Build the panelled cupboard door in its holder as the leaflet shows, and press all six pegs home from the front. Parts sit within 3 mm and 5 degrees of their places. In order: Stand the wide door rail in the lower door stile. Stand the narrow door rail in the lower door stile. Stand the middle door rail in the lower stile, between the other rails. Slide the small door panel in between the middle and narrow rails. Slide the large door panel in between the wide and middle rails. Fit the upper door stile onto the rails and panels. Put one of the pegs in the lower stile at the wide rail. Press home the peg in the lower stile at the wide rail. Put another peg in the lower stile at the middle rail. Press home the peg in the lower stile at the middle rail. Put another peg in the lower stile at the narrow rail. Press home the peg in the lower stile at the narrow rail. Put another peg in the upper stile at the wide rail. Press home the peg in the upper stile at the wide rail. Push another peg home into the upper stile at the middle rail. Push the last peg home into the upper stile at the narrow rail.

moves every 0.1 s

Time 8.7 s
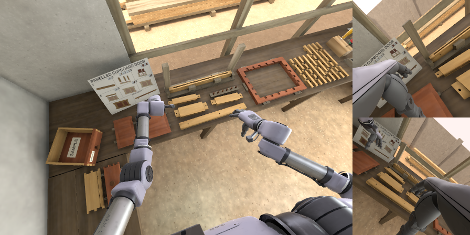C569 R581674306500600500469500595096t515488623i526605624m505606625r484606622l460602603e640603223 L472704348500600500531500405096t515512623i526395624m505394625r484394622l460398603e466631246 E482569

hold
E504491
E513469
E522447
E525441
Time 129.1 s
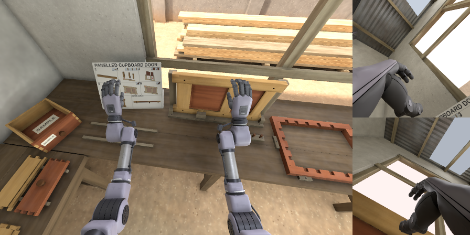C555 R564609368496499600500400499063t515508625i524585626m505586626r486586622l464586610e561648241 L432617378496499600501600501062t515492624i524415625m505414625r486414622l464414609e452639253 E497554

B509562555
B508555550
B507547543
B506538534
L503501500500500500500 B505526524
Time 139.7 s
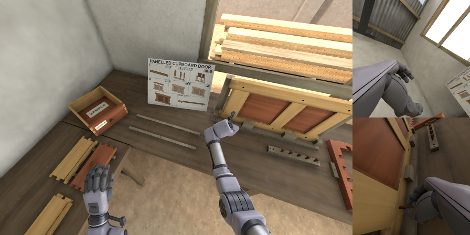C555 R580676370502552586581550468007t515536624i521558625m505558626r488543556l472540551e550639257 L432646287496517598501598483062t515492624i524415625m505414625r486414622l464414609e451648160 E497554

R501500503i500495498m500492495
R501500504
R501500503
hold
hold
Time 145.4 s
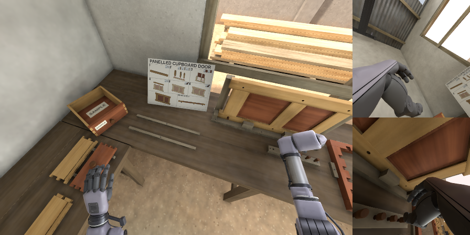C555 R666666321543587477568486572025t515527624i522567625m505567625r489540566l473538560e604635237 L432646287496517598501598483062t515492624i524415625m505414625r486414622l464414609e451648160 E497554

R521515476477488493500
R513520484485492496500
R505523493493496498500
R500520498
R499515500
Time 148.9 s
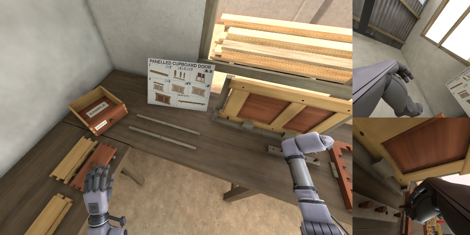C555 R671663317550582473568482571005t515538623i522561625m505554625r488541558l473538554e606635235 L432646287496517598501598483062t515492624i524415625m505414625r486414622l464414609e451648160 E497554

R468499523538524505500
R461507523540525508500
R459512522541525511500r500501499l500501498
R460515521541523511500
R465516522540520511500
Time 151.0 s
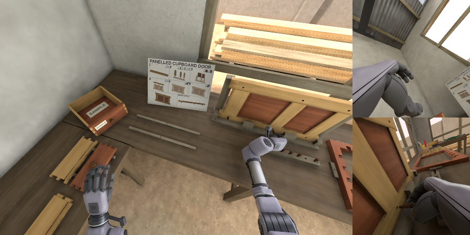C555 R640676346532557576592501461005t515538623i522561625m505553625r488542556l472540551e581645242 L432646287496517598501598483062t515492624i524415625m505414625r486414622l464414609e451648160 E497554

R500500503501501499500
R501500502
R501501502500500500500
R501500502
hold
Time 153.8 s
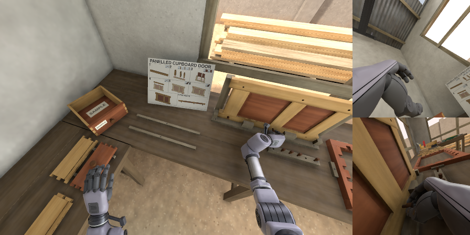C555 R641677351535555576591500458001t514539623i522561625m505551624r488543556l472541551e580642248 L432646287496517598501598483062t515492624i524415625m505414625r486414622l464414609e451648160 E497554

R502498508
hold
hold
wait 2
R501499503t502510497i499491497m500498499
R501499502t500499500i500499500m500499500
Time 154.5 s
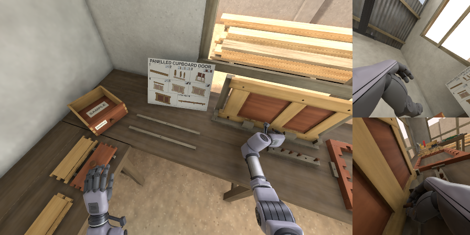C555 R641677351535554576591501458002t514539623i522561625m505551624r488543555l472541551e579641249 L432646287496517598501598483062t515492624i524415625m505414625r486414622l464414609e451648160 E497554

R500499501i500501500m500501500
R499499499
R497499492t500500499i500501500m500502500
R495499485t500499500
R491501485t500495500i500504499m500505499r500500501
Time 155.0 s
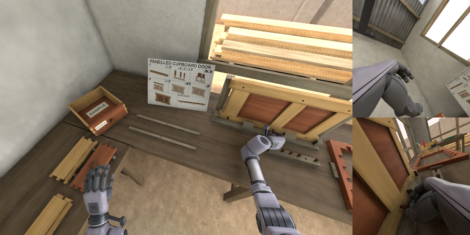C555 R639677347534554576591501459006t514537623i522564625m505553625r488543555l472541551e580644245 L432646287496517598501598483062t515492624i524415625m505414625r486414622l464414609e451648160 E497554

R488503490t501491501i501507500m500512500r500498505l500498504
R489502499i501506500m500512501r500499505l500499504
R493502505i500502500r500499505l500499504
R497501507t500497500i500499500r500499505l500499504
R501500506i500498500r500499505l500499504
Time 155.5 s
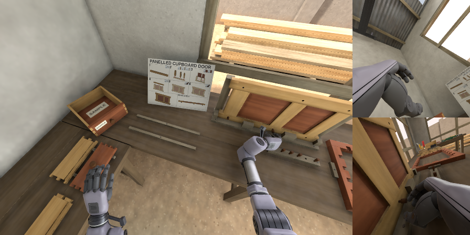C555 R635678348535555576591500458024t515528624i522569625m505566625r489541563l473538557e577645244 L432646287496517598501598483062t515492624i524415625m505414625r486414622l464414609e451648160 E497554

R502499506i500497500r500499504l500498504
R503499508l500500503
R503498510l500500503
R503497511l500500502
R503497512i500498500
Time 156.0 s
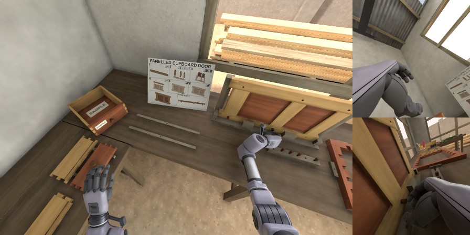C555 R637678350535555576591500458025t515527624i522568625m505566625r489540566l473538561e577643247 L432646287496517598501598483062t515492624i524415625m505414625r486414622l464414609e451648160 E497554

R503497511i500497500l500500499
R502497510
Rt500500501
Rl500500499
hold
R501497508
R498496499i500497501
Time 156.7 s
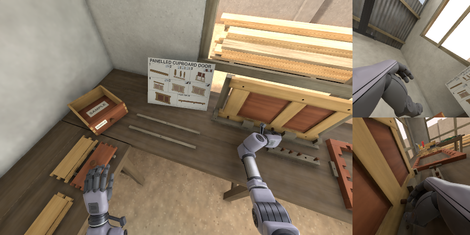C555 R637678350536555576590500457024t515527625i522568625m505566625r489540566l473538560e577642249 L432646287496518598501598482062t515492624i524415625m505414625r486414622l464414609e451648160 E497554

R496495489499497499500
R504490479488496494500i500498500
R515485474477493489500i500500499
R530483477468490489500i500501500
R542485479463488491500i500502500
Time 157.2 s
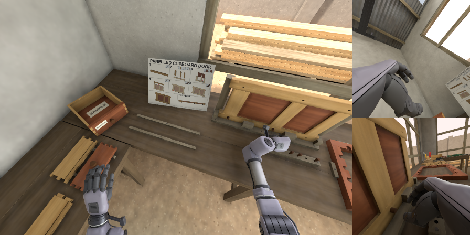C555 R642673340536571561593479470023t515527625i522565625m505566625r489540566l473538559e583645239 L432646287496517598501598483062t515492624i524415625m505414625r486414622l464414609e451648160 E497554

R547486479460486492500
R546488479459483493500
R542487481460480493500
R538487483462477492500
R534490482462475492500
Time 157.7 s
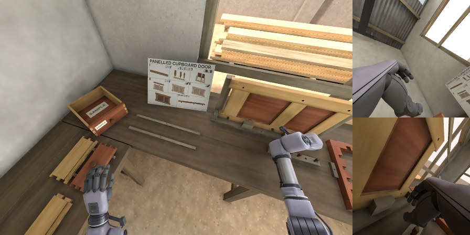C555 R666666327536593511589463525024t515527625i522567626m505566625r489540566l473538559e601637238 L432646287496517598501598483062t515492624i524415625m505414625r486414622l464414609e451648160 E497554

R530496479462476493500
R526503477463477494500
R521509477466479495500
R518511477470481497500
R514512481475484498500
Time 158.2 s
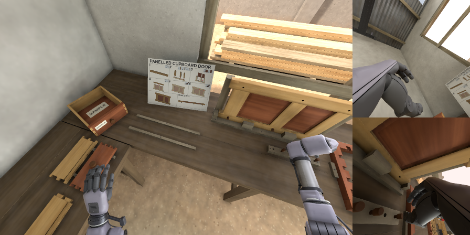C555 R679668314548582470566489575024t515527625i522567626m505566625r489540566l473538559e609632235 L432646287496517598501598483062t515492624i524415625m505414625r486414622l464414609e451648160 E497554

R510516487484489499500
R504521494493495499500
R500520498
R499514500
R500507501500500500500
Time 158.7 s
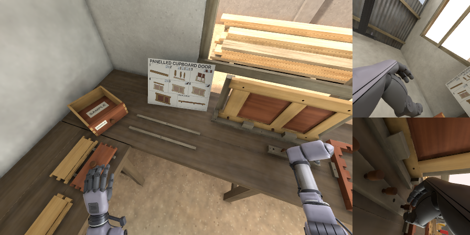C555 R682677310553577463557500582024t515527625i522567626m505566625r489540566l473538559e608633235 L432646287496517598501598483062t515492624i524415625m505414625r486414622l464414609e451648160 E497554

hold
hold
hold
Rt500503500i500497500m500498500
Rt500507500i499494500m500495500
Rm500495500
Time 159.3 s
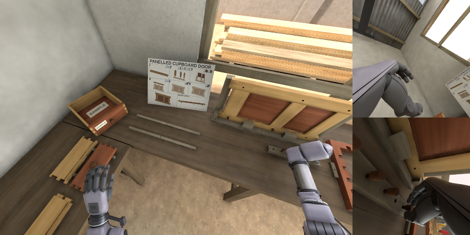C555 R682677310553576463557500582016t515531625i522563626m505563625r489540566l473538559e608633235 L432646287496517598501598483062t515492624i524415625m505414625r486414622l464414609e451648160 E497554

Rt500506500i499494500m500495500
Rt500506500i499494500m500495500
Rt500506500i499494500m500495500
Rt500503499i500497499m500499500
Rt501508497i500496498m500498498r500500499
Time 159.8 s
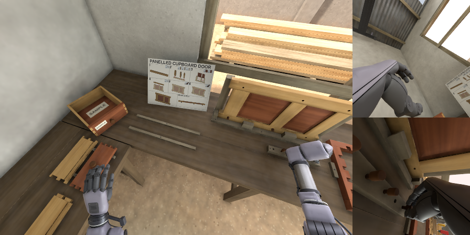C555 R682677310553576463557500582009t514534626i521558626m505559626r489540566l473538559e608633235 L432646287496517598501598483062t515492624i524415625m505414625r486414622l464414609e451648160 E497554

Rt502513495i500494497m500496497r500500497l500500498
Rt502516494i499492497m500494497
Rt502514495r500500497l500500497
R500496500i499491497r500500497
R500490500l500500498
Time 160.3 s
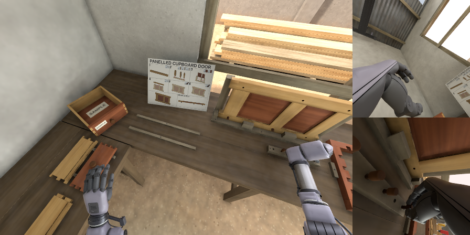C555 R682676310553576463557500582007t515536624i521559626m505558625r489540561l473538556e608633235 L432646287496517598501598483062t515492624i524415625m505414625r486414622l464414609e451648160 E497554

R500483500r500500497l500500498
R501479501502501501500
R503478505511507501500r500501497l500500498
R504481510521515501500
R504491514530521503500r500501498l500501498
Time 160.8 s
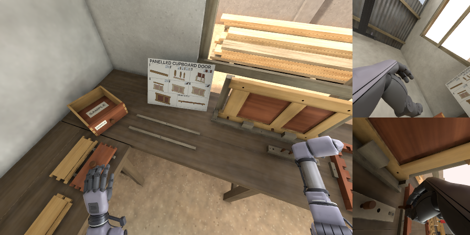C555 R683666314547584473569484571007t515536624i521559626m505558625r488541558l473538554e611631234 L432646287496517598501598483062t515492624i524415625m505414625r486414622l464414609e451648160 E497554

R503502515536524505500
R501509514538525506500r500501499l500501498
R500512514540525506500
R500512514541523506500
R499511513542521507500r500501499l500501499
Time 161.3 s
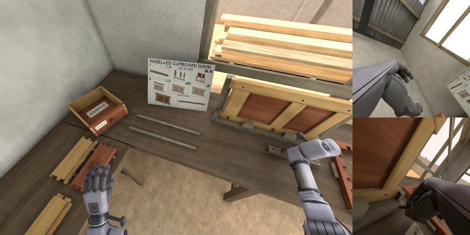C555 R683671323535591522592462512007t515536624i521559626m505558625r488542556l473539551e608633236 L432646287496517598501598483062t515492624i524415625m505414625r486414622l464414609e451648160 E497554

R497509511540518509500
R496508510538516510500
R497507508533513510500
R497508505529511510500
R497506503524508509500
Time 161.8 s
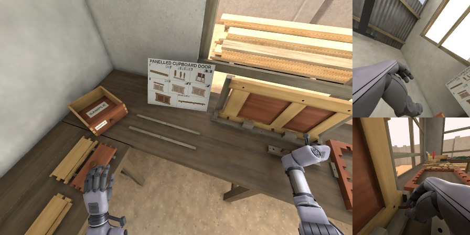C555 R681675329532570564594485470007t515536624i521559626m505558625r488543556l472540551e605636234 L432646287496517598501598483062t515492624i524415625m505414625r486414622l464414609e451648160 E497554

R498506502520507508500
R499504501515505506500
R499503501511504505500
hold
hold
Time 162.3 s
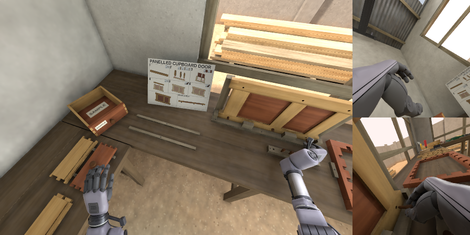C555 R680676330531558575592500462007t515536624i521559626m505558625r488543556l472540551e605637233 L432646287496517598501598483062t515492624i524415625m505414625r486414622l464414609e451648160 E497554

R501500500500500500500
hold
hold
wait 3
R500499502499499501500
R501499503498499501500
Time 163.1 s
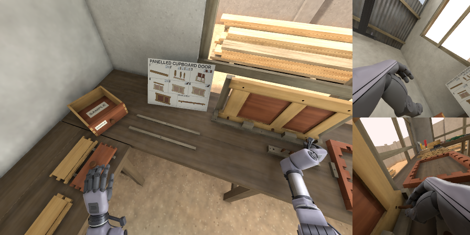C555 R681676330530558575593501462007t515536624i521559626m505558625r488543556l472540551e605637233 L432646287496517598501598483062t515492624i524415625m505414625r486414622l464414609e451648160 E497554

R501499503498499501500
R501500503
R501500503499500500500
hold
R500500502
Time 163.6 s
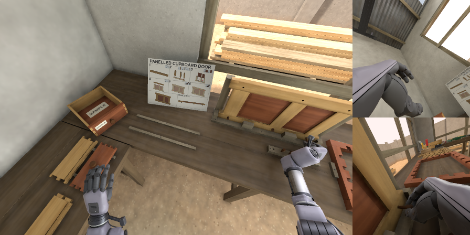C555 R681676332529560574593500463007t515536624i521559626m505558625r488543556l472540551e604636236 L432646287496517598501598483062t515492624i524415625m505414625r486414622l464414609e451648160 E497554

hold
R501500502
R501500502
R501500503
R501500503
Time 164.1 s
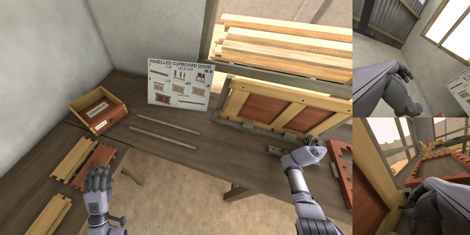C555 R682676333529561574593500463007t515536624i521559626m505558625r488543556l472540551e604635237 L432646287496517598501598483062t515492624i524415625m505414625r486414622l464414609e451648160 E497554

R501500504
R501500503
hold
R500501500
hold
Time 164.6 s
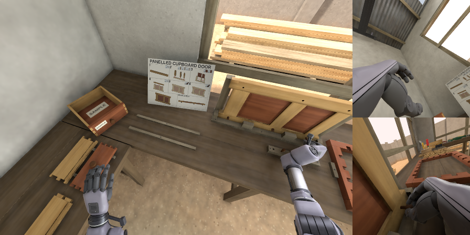C555 R682676334529561574593500463007t515536624i521559626m505558625r488543556l472540551e603634239 L432646287496517598501598483062t515492624i524415625m505414625r486414622l464414609e451648160 E497554

hold
R500500501t503519493i499487495m500491496r500500501
R500501503501500500500t504525490i499485494m500489494
R501501504
R502500505i499485494
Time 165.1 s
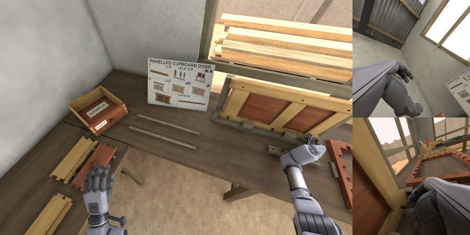C555 R682677335529560574593501463006t514537624i521558625m505557624r488543556l472540551e603634241 L432646287496517598501598483062t515492624i524415625m505414625r486414622l464414609e451648160 E497554

R502499507m500490495r500500499l500501500
R502499508
R502499507
hold
hold
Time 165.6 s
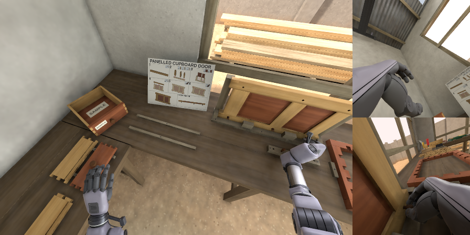C555 R683676336529560574593501463006t514537624i521558625m505557624r488543556l472541551e603633244 L432646287496517598501598483062t515492624i524415625m505414625r486414622l464414609e451648160 E497554

hold
R500500502t504519493i499489496m500492497
R500500501t501507498i500496499m500497499
Rt500499500i500501500m500500499
R499500499m500500499
R497500492t500499500i500501500m500501500
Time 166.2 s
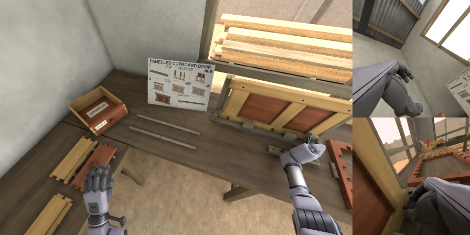C555 R683676336529560575593501463010t514534625i522560626m505559625r488543556l472541551e603633243 L432646287496517598501598483062t515492624i524415625m505414625r486414622l464414609e451648160 E497554

R494500484m500501500
R490502484t500498500i500502500m500503500
R487504491t500494499i501507499m500507500r500499503l500499502
R488503500t501493500i501506500r500497506l501498505
R491502506t501495500r500497507l501497505
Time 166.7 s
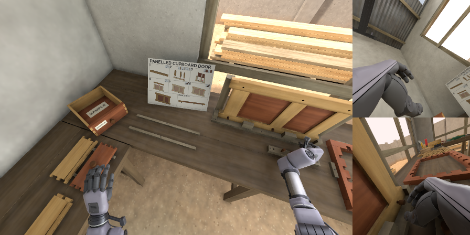C555 R677678331529560575593501463022t514528624i522566625m505565625r488541560l473539554e603638233 L432646287496517598501598483062t515492624i524415625m505414625r486414622l464414609e451648160 E497554

R497501507r500498506l500498506
R501500508r500500504
R503498508r500500503l500500503
R503496511i500501500
R504496514
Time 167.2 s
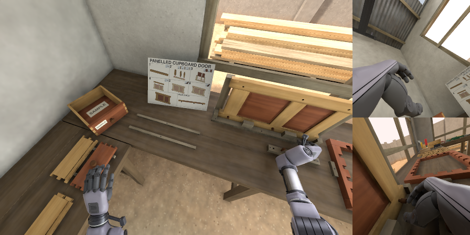C555 R678678334530561574592501462022t515527624i522564624m505566625r489540566l473537559e602636238 L432646287496518598501598482062t515492624i524415625m505414625r486414622l464414609e451648160 E497554

R504496516
Ri500505501
R501495515i501507502
Ri501508503
Ri501508503
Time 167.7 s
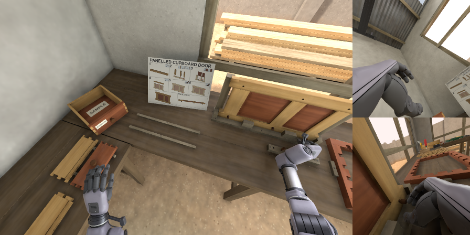C555 R678678334531561573592500461022t515527624i522563623m505566625r489540566l473538559e601635241 L432646287496518598501598482062t515492624i524415625m505414625r486414622l464414609e451648161 E497554

Ri501509504
hold
R500496511i501510504
R499497507i501511503
R499497503
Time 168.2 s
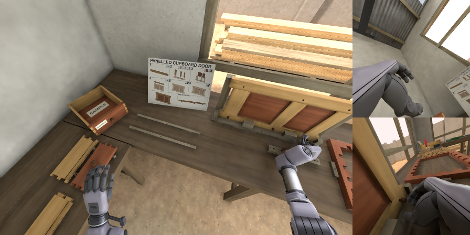C555 R677678333530560574592500462025t515527624i522568626m505566625r489540566l473538559e601637238 L432646287496517598501598483062t515492624i524415625m505414625r486414622l464414609e451648160 E497554

R498498499501498500500
R500498501
R502498504i500501500
R503498507i500495499
R502498508i499494498
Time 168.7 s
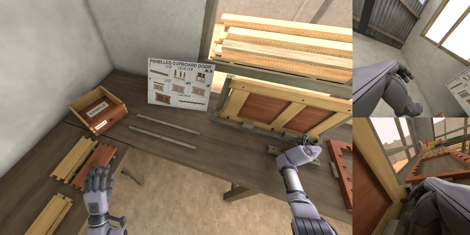C555 R677678334530560574593501462026t515527624i523571626m505566625r489540566l473538559e602637238 L432646287496517598501598483062t515492624i524415625m505414625r486414622l464414609e451648160 E497554

R502497510i499494498
R502496512i500495499
R502496514i500495499
R502496514
R501496513i500495500
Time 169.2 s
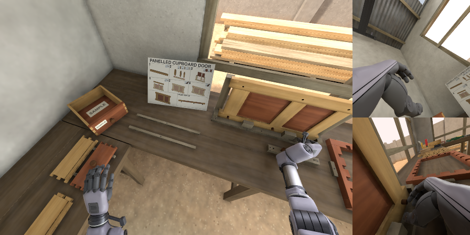C555 R679677336531560574592500461024t515527624i522567625m505566625r489540566l473538559e601634243 L432646287496518598501598482062t515492624i524415625m505414625r486414622l464414609e451648160 E497554

hold
hold
hold
R496496503
R492495494500497499500
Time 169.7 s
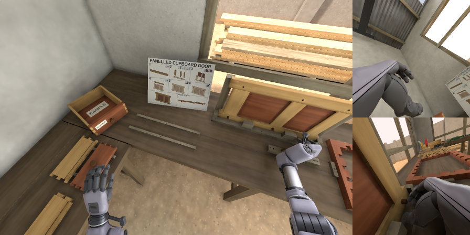C555 R678677335530560574593500462026t515527624i522569626m505566625r489540566l473538559e601635241 L432646287496517598501598483062t515492624i524415625m505414625r486414622l464414609e451648160 E497554

R489492487491495495500
R485490483480492492500i499493498
R480487489471489490500i500500499
R476485501465486489500i500503500
R469485508462483490500
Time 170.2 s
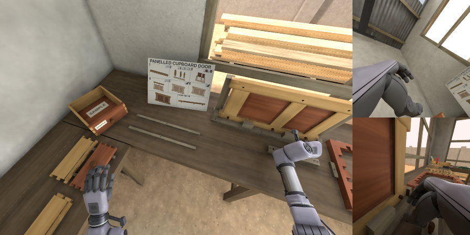C555 R668671330530584546595473487023t515527624i522565625m505566625r489540566l473538559e602639233 L432646287496517598501598483062t515492624i524415625m505414625r486414622l464414609e451648160 E497554

R464487507462481491500
R464492504462478492500
R468496501462477492500
R473498498462476492500
R478501495463477492500
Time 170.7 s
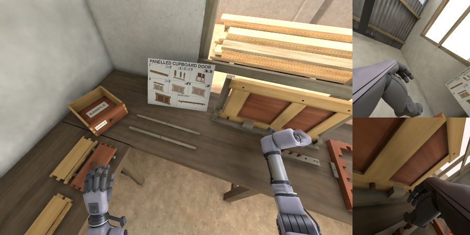C555 R651668329536593494583471547024t515527624i522566625m505566625r489540566l473538559e593640240 L432646287496517598501598483062t515492624i524415625m505414625r486414622l464414609e451648160 E497554

R482503492466478493500
R485503491469479494500
R488503492472481495500
R490505494476484496500
R494513497485490498500
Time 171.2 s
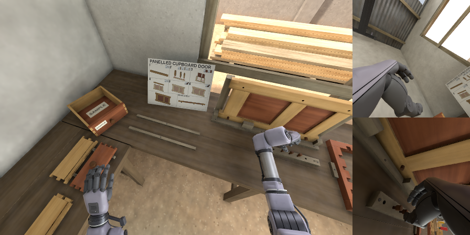C555 R644670324551578465559498581024t515527624i522566625m505566625r489540566l473538559e588642243 L432646287496517598501598483062t515492624i524415625m505414625r486414622l464414609e451648160 E497554

R497519498493495499500
R499518499
R500514499
R500507500
hold
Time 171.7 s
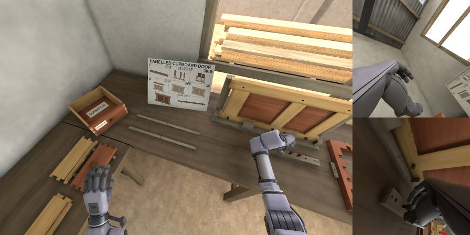C555 R644677323553577463557500582024t515527624i522566625m505566625r489540566l473538559e586643243 L432646287496517598501598483062t515492624i524415625m505414625r486414622l464414609e451648160 E497554

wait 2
Rt500504500i500498500m500498500
Rt500505500i500496500m500496500
Rt500505500
Rt500504500i500496500m500496500
Rt500504500i500496500m500496500
